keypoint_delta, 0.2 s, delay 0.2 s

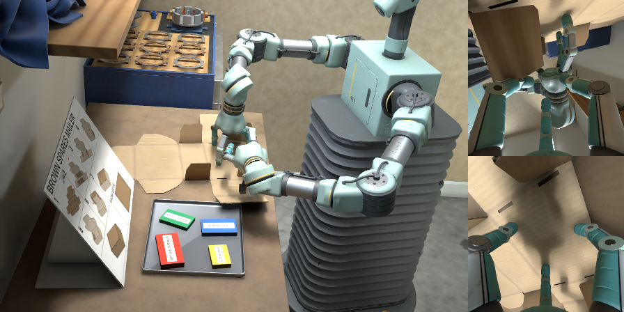R 49 917 1532, -5 100 7, 64 9 -76, 100, tips 0 -58 147, 49 30 147, -51 29 146. L 92 824 1430, -17 13 98, -93 31 -20, 48, tips 0 34 147, 24 -17 146, -28 -16 147. Base. Camera 1787, 4 52 85, 100 -8 0

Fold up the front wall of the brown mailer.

R503512498493496509501503499t500500500i505504501m499505501 L492508497497501500504493502t500500500i510507501m500500500 B500500500
